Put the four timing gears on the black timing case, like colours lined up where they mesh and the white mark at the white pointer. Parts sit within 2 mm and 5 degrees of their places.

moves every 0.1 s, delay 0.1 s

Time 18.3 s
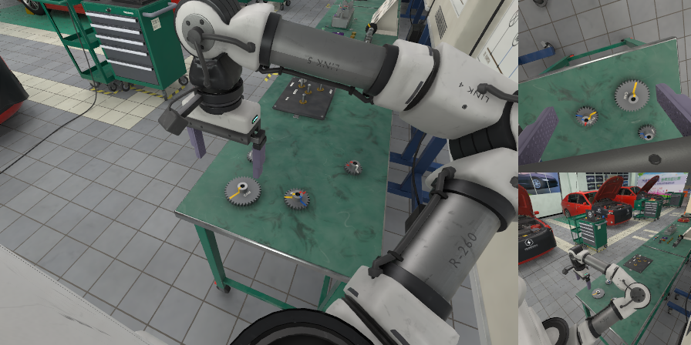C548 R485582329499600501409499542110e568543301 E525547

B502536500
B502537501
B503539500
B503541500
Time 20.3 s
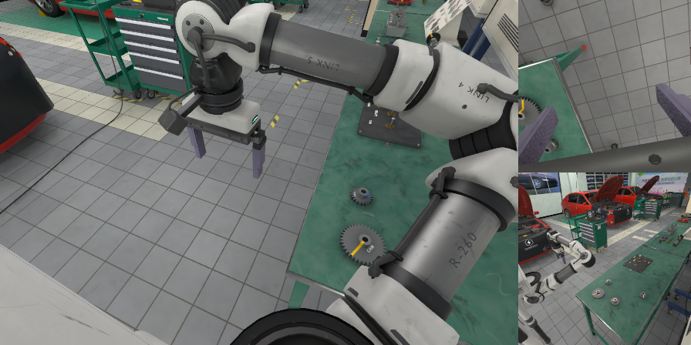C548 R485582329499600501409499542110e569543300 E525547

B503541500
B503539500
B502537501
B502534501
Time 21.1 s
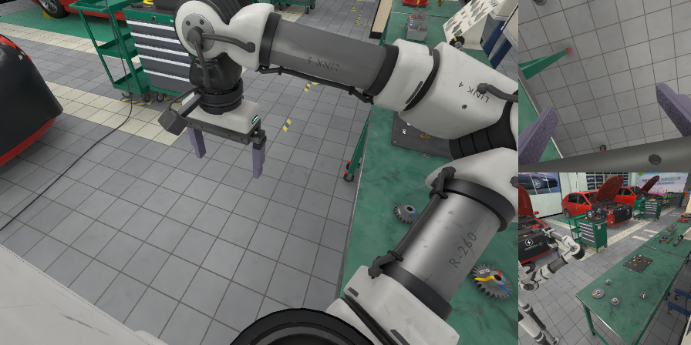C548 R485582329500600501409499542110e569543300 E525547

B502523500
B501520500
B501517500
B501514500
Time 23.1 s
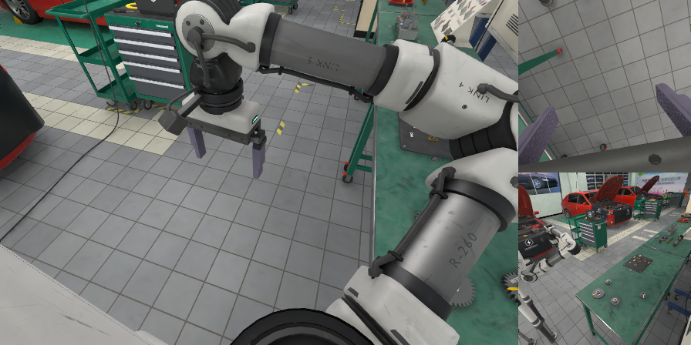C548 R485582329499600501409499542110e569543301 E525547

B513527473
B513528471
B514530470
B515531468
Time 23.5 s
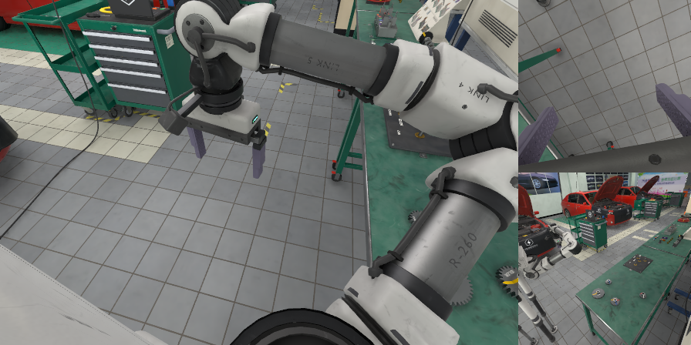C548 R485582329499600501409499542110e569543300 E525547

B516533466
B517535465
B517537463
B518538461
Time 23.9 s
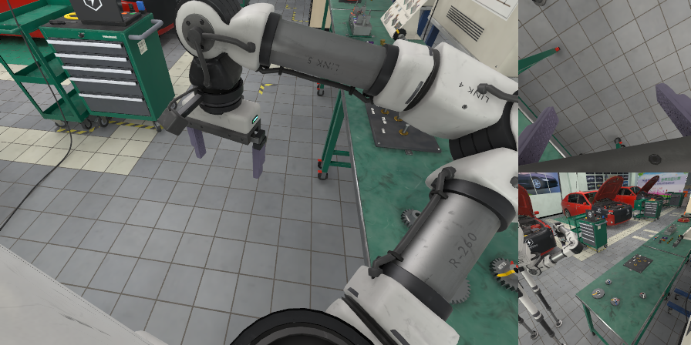C548 R485582329499600501409499542110e569543301 E525547

B519539460
B520540459
B520541458
B521542457
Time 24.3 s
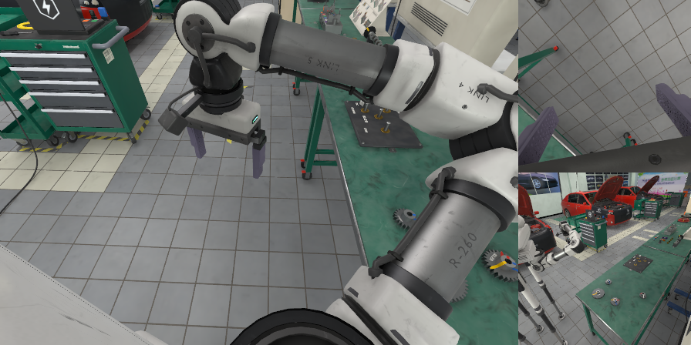C548 R485582329499600501409499542110e569543301 E525547

B521544456
B522545455
B522545454
B523545453
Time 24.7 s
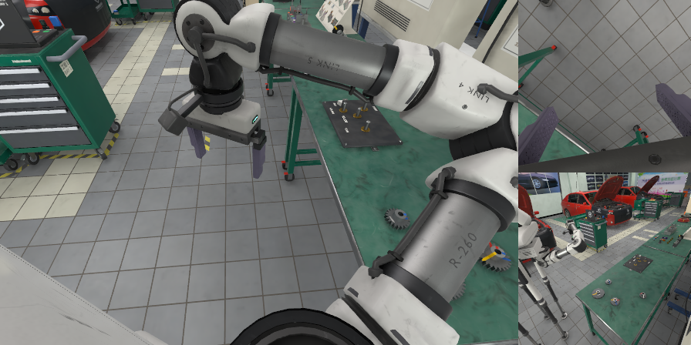C548 R485582329499600501409499542110e569543301 E525547

B523546452
B523547452
B523547452
B523547452
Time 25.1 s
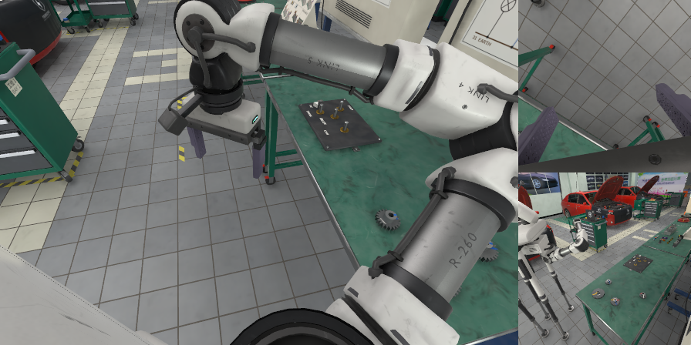C548 R485582329499600501409499542110e569543301 E525547

B524547452
B524547451
B524547451
B523547452
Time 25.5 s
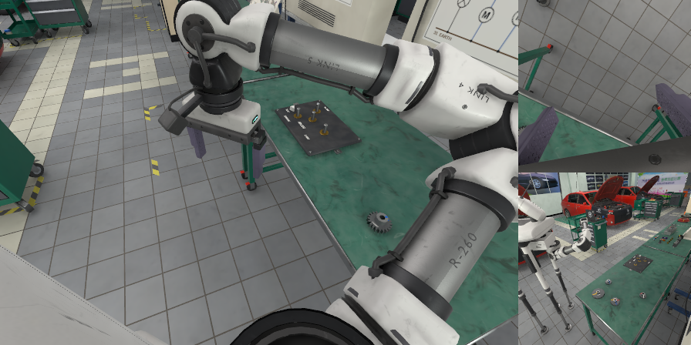C548 R485582329499600501409499542110e569543301 E525547

B523547452
B523547452
B523546453
B522545454
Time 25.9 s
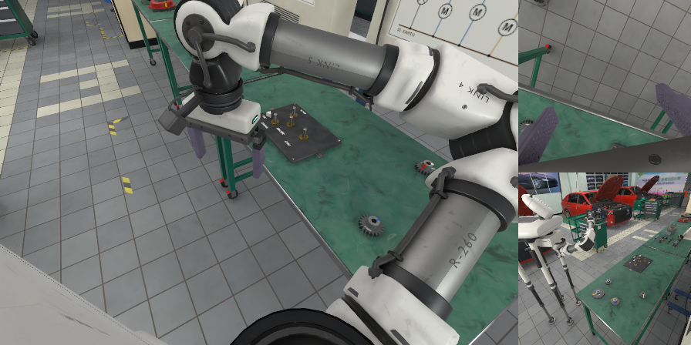C548 R485582329499600501409499542110e569543301 E525547

B522545455
B521544455
B521543456
B521542457
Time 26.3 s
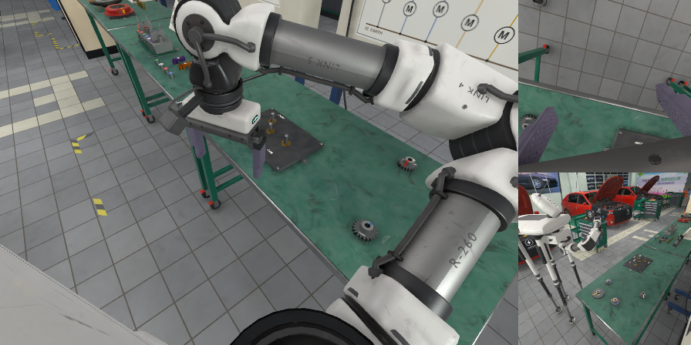C548 R485582329499600501409499542110e569543301 E525547

B520541458
B519540459
B519538461
B518537462
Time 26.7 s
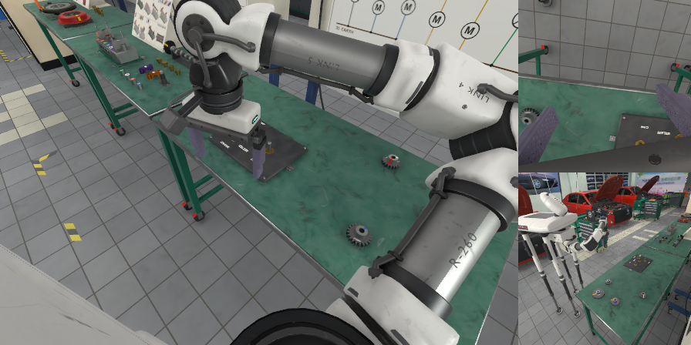C548 R485582329499600501409499542110e569543301 E525547

B517536464
B516534465
B516532467
B515531468
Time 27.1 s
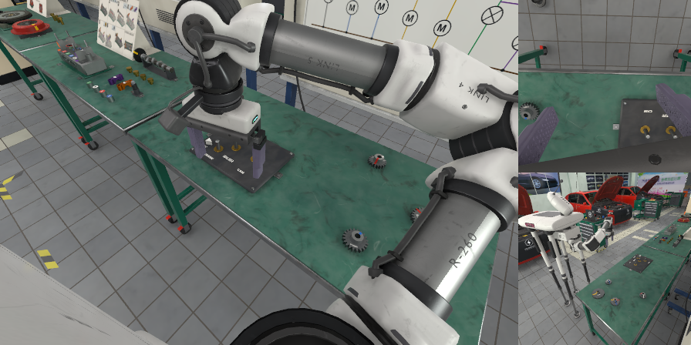C548 R485582329499600501409499542110e570543301 E525547

B514530470
B513528472
B512525474
B511523476
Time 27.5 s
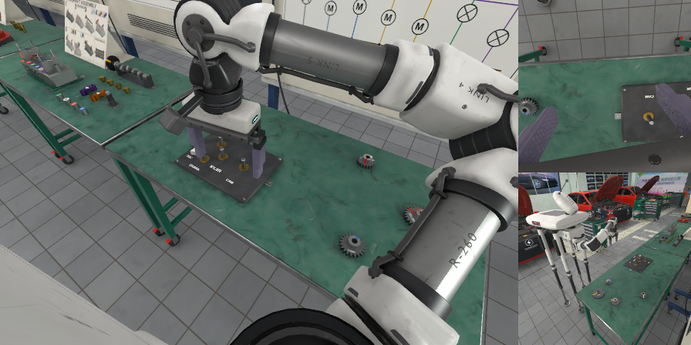C548 R485582329499600501409499542110e569543300 E525547

B510521478
B509520481
B508518483
B507516485
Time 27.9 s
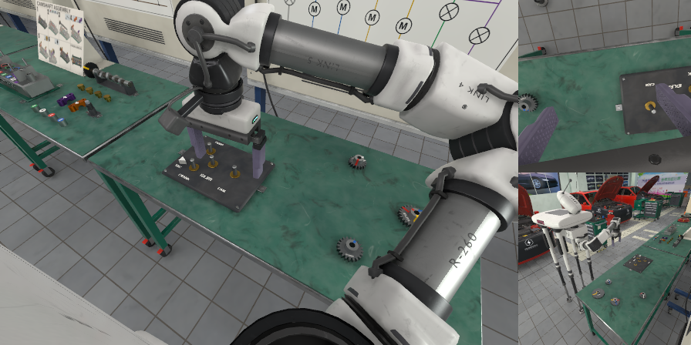C548 R485582329499600501409499542110e569543300 E525547

B506513486
B505511488
B504509491
B503506494
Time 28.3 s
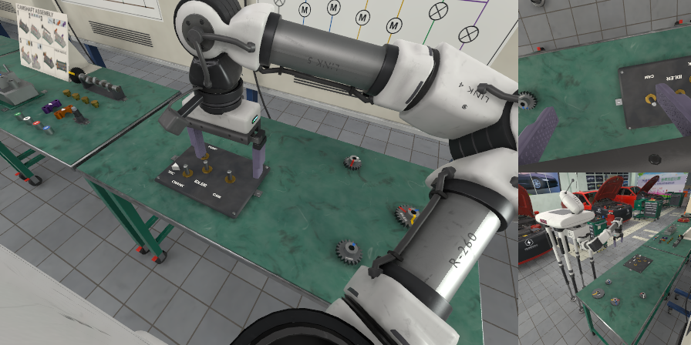C548 R485582329499600501409499542110e569543300 E525547

B502504496
hold
hold
hold
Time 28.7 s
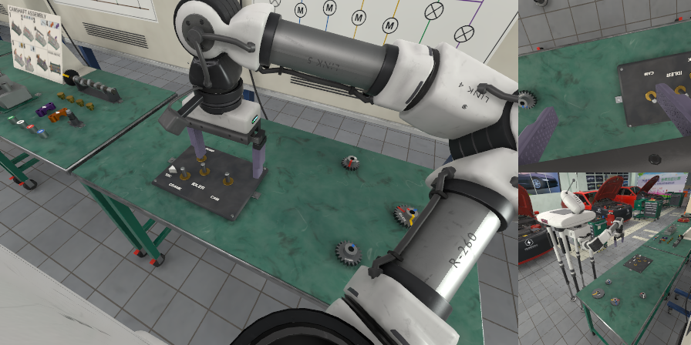C548 R485582329499600501409499542110e569543300 E525547

E495501
E478504
E458508
E448510
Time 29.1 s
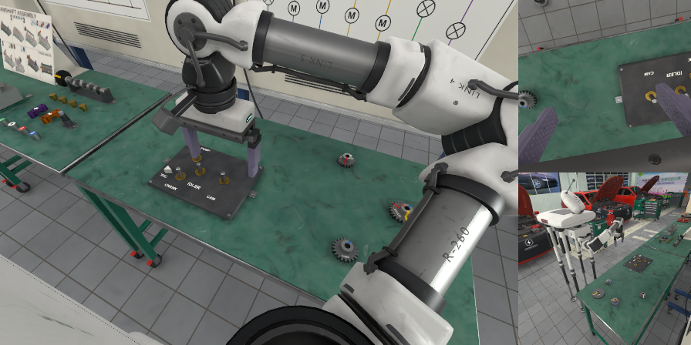C549 R478581328499600501407499536110e564542305 E521548

E459509
hold
hold
hold
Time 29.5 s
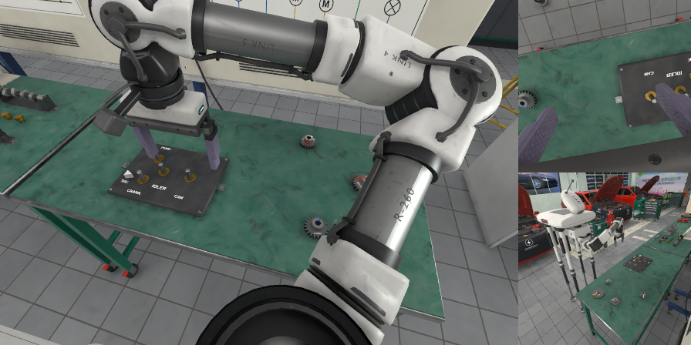C550 R465581324499600500403499522110e553542314 E513550

hold
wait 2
R510504503500501500460
R522510507500502500460
R536516511500503500460
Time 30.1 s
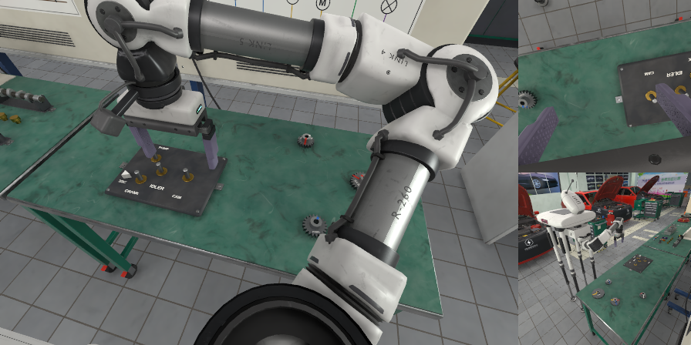C550 R467582325499600501403499523110e556544312 E513550

R546521515499505500460
R554524517499506500461e540519468
R557525518500507499500e539508459
R558525518500508499500e536509458
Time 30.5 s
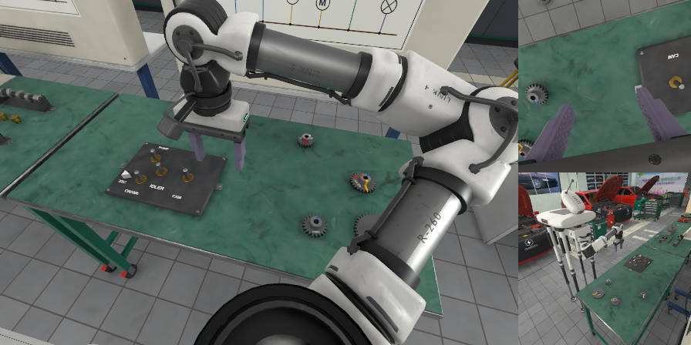C550 R486591331499600500405499530070e572551299 E513550

R558525518500508500500e531517462
R558526519500508500500
R558526519500508499500
R558525519500509499500
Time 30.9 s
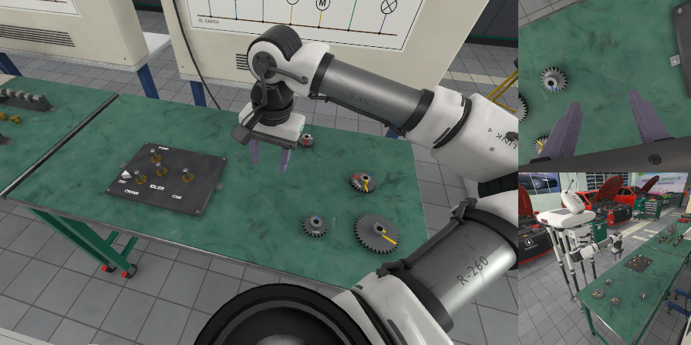C550 R511602339499600500409499541050e584560285 E513550

R558525519500509500500
R558525519501509500500
R557525519501509499500
R557525519500509499500
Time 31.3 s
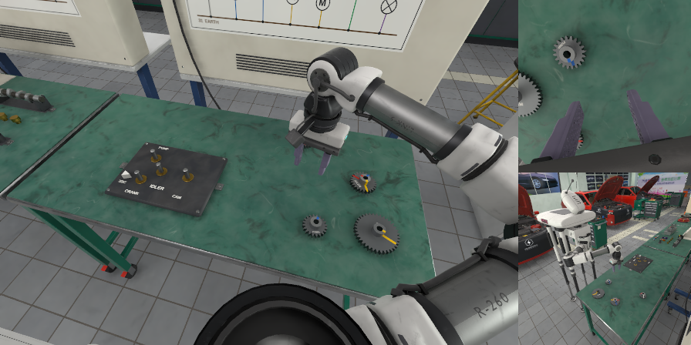C550 R538614348499600500416500554050e589567274 E513550

R558526519500508499500
R558526519501508499500
R556527519501507500500
R553527518501506500500
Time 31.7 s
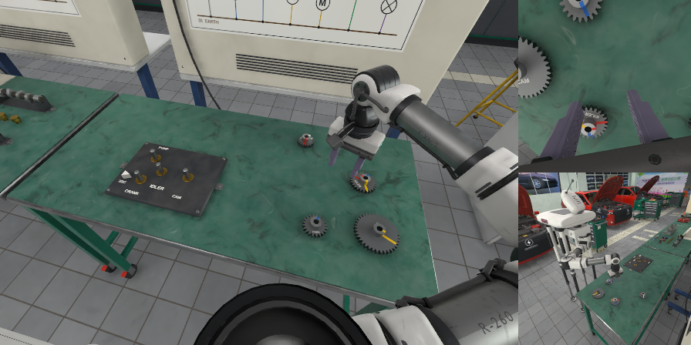C550 R559623355500600500422500562050e591573270 E513550

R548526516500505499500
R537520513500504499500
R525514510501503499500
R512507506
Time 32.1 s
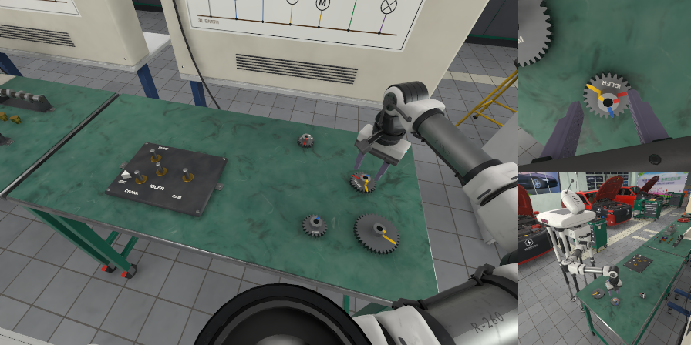C550 R577633361500600499426500567050e591577272 E513550

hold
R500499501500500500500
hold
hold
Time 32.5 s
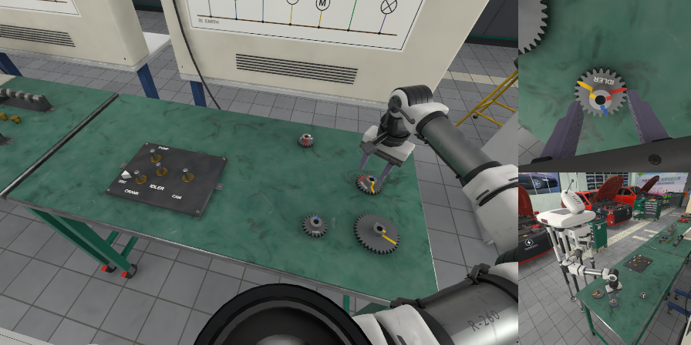C550 R579635362500600500427500568050e591577272 E513550

hold
R509502498
R519505496
R523509496
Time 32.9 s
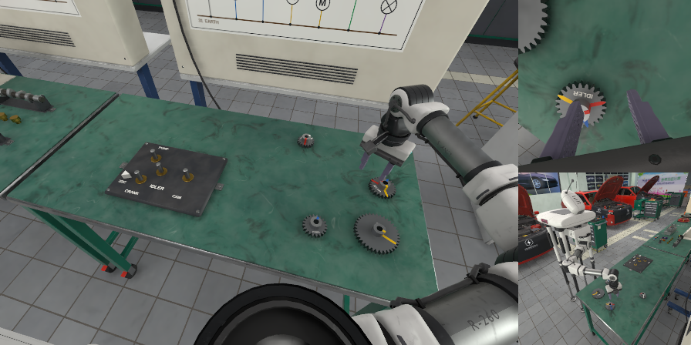C550 R582635362500600500427500568050e591578271 E513550

R520511497
R514515498
R508518498
R503519499
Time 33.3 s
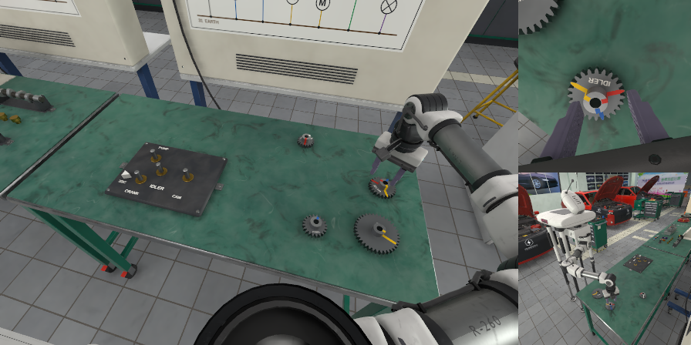C550 R589640360500600500427500568050e591580270 E513550

R500517500
R500510501
R500504500
hold
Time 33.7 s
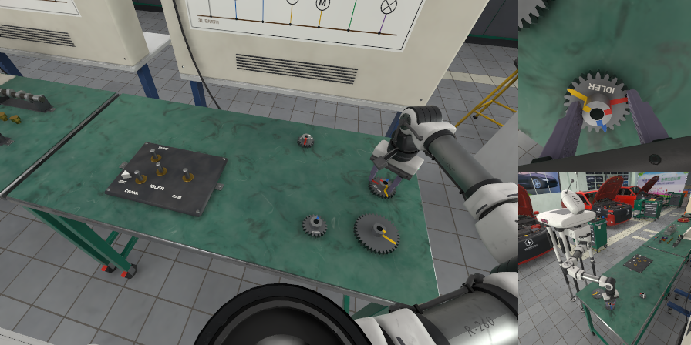C550 R590646360500600500427500568050e591583270 E513550

hold
R500492500
R501485500
R504488498
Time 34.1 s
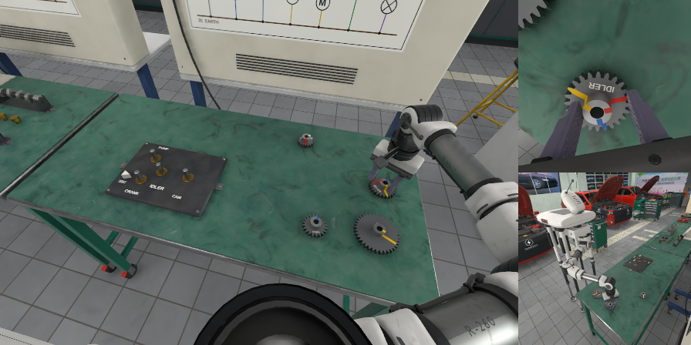C550 R590643360500600500427500568050e591581270 E513550

R508498497
R507508498
R503513499
R500510500
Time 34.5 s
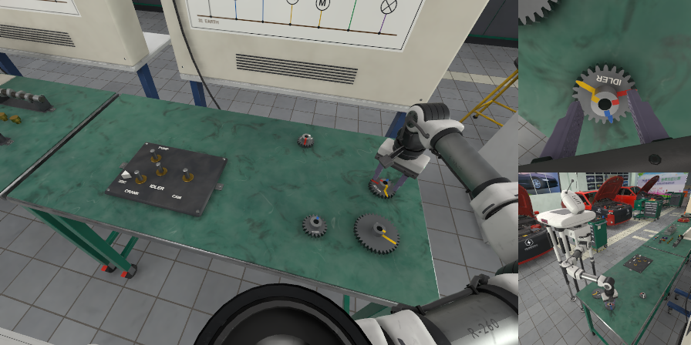C550 R592645359500600500427500568050e591582269 E513550

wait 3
R500500500500500500460
R500500500500500500460
R500500500500500500460
hold
hold
